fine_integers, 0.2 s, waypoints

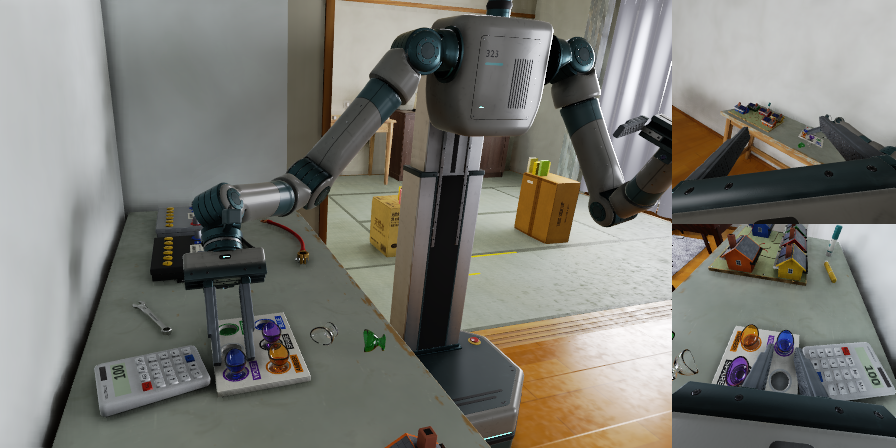R 559 -758 28, 72 0 -69, 0 -100 0, 38. L 568 0 328, 38 -92 -7, -83 -37 43, 128. Camera 1162 -811 443, -90 31 -32, 31 95 4
55944,-75841,2806,28885,-1,12336,3758,56835,-4,32759,16543,-6443,11367,12800

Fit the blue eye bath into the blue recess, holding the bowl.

55935,-75835,2791,28885,1,12337,3458,56826,12,32761,16526,-6446,11380,12800
